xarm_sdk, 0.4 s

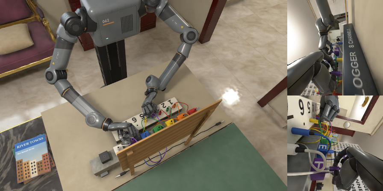R 674 -185 998, 93 13 -35, 2 92 40, 0, tips 14 35 107, 25 55 109, 6 45 64, -14 42 57. L 575 -13 922, 94 -1 -35, -16 88 -45, 0, tips 13 -35 107, 25 -54 109, 6 -45 64, -14 -43 57. Base. Camera 931 -297 1896, -44 26 -86, 47 88 3
right.set_servo_cartesian([674.3, -185.3, 997.9, 131.2, 58.1, 134.6])
right.set_gripper_position(0)
right.move_thumb(13.7, 34.9, 107.0)
right.move_index(24.7, 55.3, 109.2)
right.move_middle(5.6, 44.6, 63.9)
right.move_ring(-13.5, 42.4, 56.5)
left.set_servo_cartesian([575.1, -12.7, 921.8, -128.0, 54.9, -123.1])
left.set_gripper_position(0)
left.move_thumb(13.0, -34.5, 107.0)
left.move_index(24.6, -54.5, 109.2)
left.move_middle(5.6, -44.7, 63.7)
left.move_ring(-13.6, -43.1, 56.6)
base.move(0.0, 0.0, 0.0)

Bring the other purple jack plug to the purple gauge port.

right.set_servo_cartesian([675.6, -185.3, 1001.5, 134.2, 58.4, 137.5])
right.set_gripper_position(87)
right.move_thumb(18.1, 28.7, 108.0)
right.move_index(25.9, 64.9, 109.3)
right.move_middle(5.6, 44.3, 75.3)
right.move_ring(-13.5, 40.4, 65.5)
left.set_servo_cartesian([575.5, -12.0, 923.1, -130.2, 55.2, -125.4])
left.set_gripper_position(79)
left.move_thumb(18.4, -28.4, 107.7)
left.move_index(25.9, -65.0, 109.3)
left.move_middle(5.6, -43.4, 75.4)
left.move_ring(-13.4, -40.7, 65.9)
